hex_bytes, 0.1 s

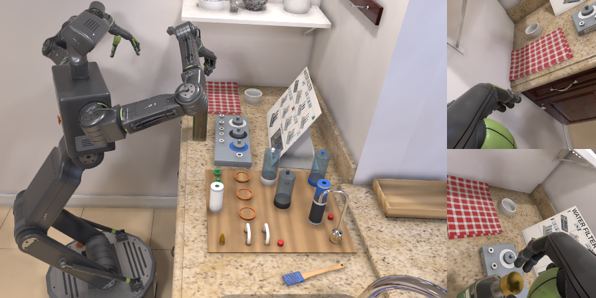R -39 716 1549, -1 100 0, 68 0 73, 39, tips 15 20 124, 24 73 125, 6 74 125, -10 40 67, -21 39 60. L -399 771 1834, 1 100 -1, -92 0 -40, 96, tips 15 12 123, 21 -106 124, 4 -106 125, -13 -107 122, -28 -104 102. Base. Camera 1022, 4 57 82, 100 -7 0

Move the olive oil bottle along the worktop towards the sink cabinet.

800803883800800800A8B8018188008007E48008007E9800800800800800800800800800800800800800000800800800800800800800800800800800800800800800800800800
